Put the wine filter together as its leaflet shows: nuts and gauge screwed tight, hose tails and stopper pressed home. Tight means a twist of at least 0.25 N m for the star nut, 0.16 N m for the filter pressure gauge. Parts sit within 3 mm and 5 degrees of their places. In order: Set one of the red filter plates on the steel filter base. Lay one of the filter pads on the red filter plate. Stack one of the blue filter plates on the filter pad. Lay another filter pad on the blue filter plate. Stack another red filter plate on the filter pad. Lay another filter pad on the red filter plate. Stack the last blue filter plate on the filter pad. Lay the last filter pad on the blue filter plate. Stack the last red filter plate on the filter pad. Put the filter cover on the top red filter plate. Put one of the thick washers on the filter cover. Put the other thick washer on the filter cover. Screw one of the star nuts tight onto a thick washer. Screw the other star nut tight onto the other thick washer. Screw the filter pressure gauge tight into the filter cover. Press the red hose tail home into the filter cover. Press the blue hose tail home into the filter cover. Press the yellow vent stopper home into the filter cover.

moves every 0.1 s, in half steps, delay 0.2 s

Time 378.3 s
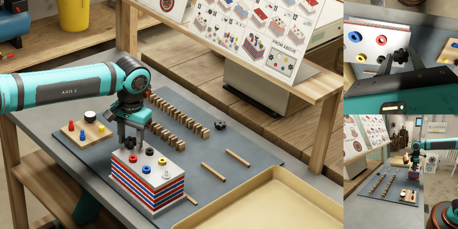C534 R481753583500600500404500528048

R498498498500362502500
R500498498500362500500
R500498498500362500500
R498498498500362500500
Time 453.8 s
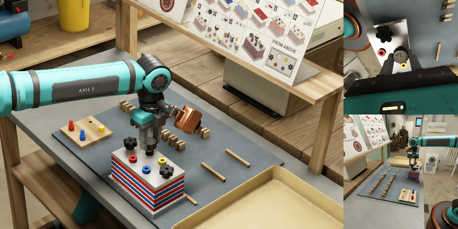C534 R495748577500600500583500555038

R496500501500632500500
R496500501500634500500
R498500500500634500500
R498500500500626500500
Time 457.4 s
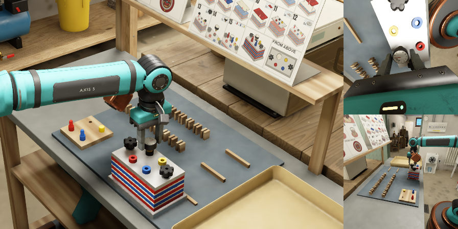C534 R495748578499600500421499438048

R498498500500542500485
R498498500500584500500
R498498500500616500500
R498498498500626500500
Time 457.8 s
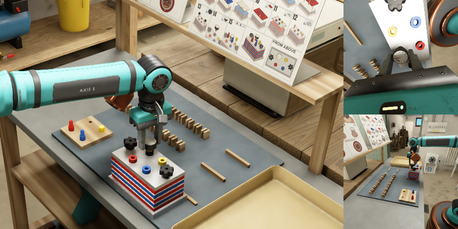C534 R495748578499600500411499455039

R498498498500628500500
R498498498500628500493
R496498499500628500500
R496498499500628500500
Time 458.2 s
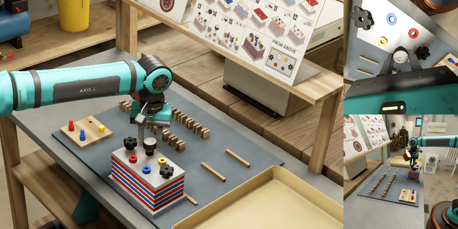C534 R495748578499600500404499527038

R496498499500628500500
R496498499498628500500
R496498499498628500500
R496498499498628500500
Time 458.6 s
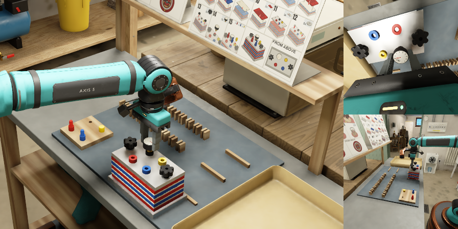C534 R495748578500600501456499590038

R496498499500628500500
R496498499500628500500
R496498499498628500500
R496498501498628500500
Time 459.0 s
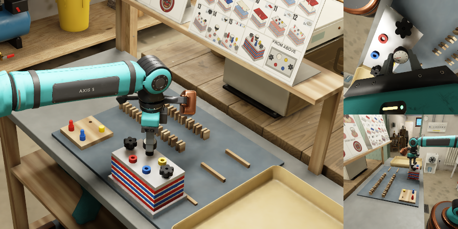C534 R495748577500600501521499598038

R496498501500628500500
R496498501500628500500
R496498501500628500500
R496498501500626502500
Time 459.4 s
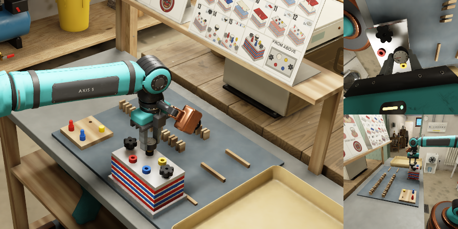C534 R495748577501600500587499549038

R496498501500612502500
R496498501500600502500
R496498501500590500500
R498498500500582500500
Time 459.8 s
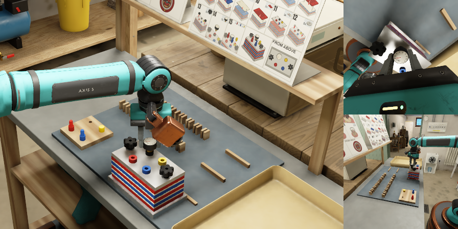C534 R495748577500600500600500494039

R498498498500560500490
hold
hold
hold
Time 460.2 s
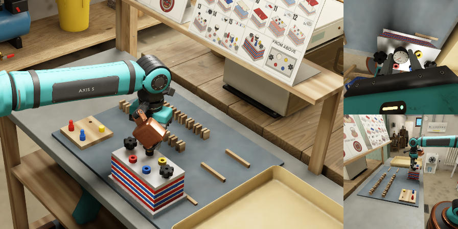C534 R495748577500600500591500460038

R496498499500506500504
hold
hold
hold
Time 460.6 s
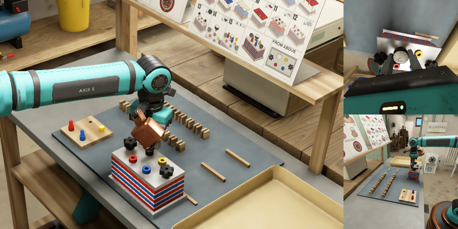C534 R495748577500600500591500458038

hold
R498498498500504500510
hold
R498498500
hold
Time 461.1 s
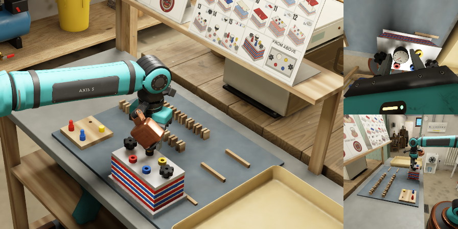C534 R495748577500600500590500457048

R498488500
R498470498
R493454504502496498500
R484446513503490493500
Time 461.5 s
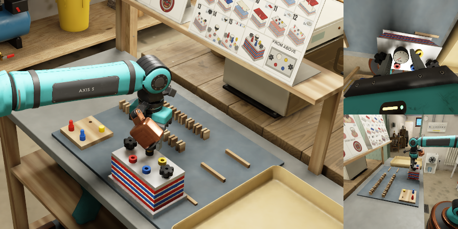C534 R495747578500600500590500457048

R464448534504476491479
R436460558506458489500
R412478579504442489500
R394494591504432491500
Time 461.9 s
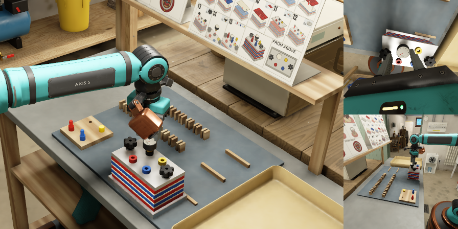C534 R492739581503600502593497464028

R387510596503426493500
R383522599501424496500
R383530599499424496500
R383536599499424496500
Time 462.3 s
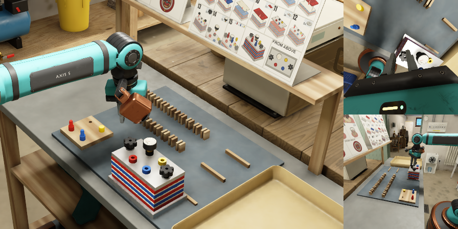C534 R474739596507600505600492503027

R385542596498424498500
R386548594498424498500
R388556592496426501500
R389564589496428503500
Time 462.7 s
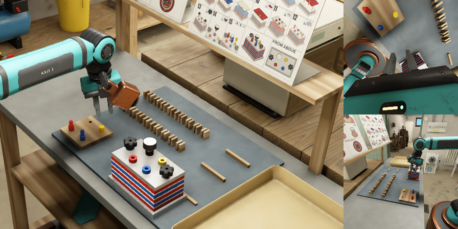C534 R455745612507600507589491545027

R396572582493434504500
R409580573491442506500
R429576555491456506500
R455560531493472505500
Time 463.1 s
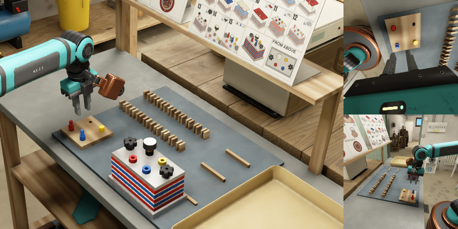C534 R437756627504600505563494577027

R476540515495486503500
R491520504
R498510500
R500504498
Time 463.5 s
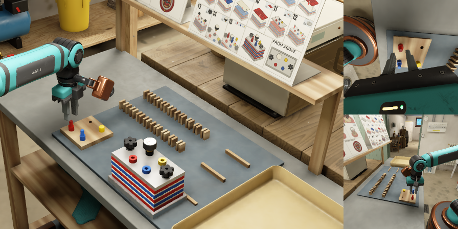C534 R429766633501600501550499587027

hold
hold
hold
hold
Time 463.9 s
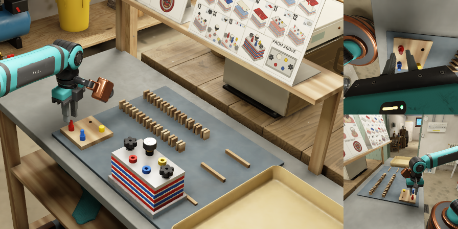C534 R429767633501600500549499587027

hold
hold
R502498498
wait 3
R500510498
R500524498
R500534498498500502500
R500534498
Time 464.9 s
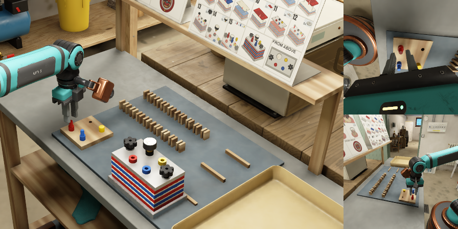C534 R430769633501600500549499587027

R500524498
hold
R499502496
R500498498500500500473
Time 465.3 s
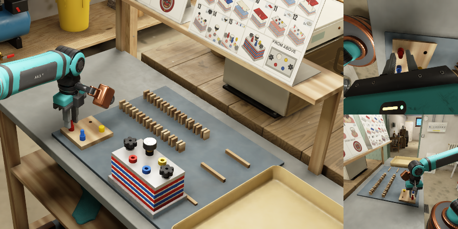C534 R430773633500600500549501587027

R500498498
hold
hold
R500496498
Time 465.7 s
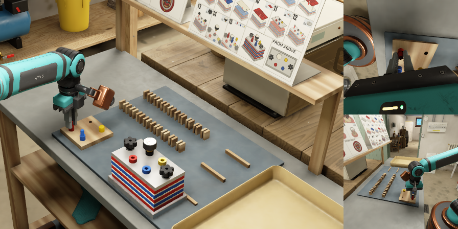C534 R430774633500600500549501587011

R500482498
R501460496502500500500
R510428488509502496500
R520400478515502493500
R538388458516504491500
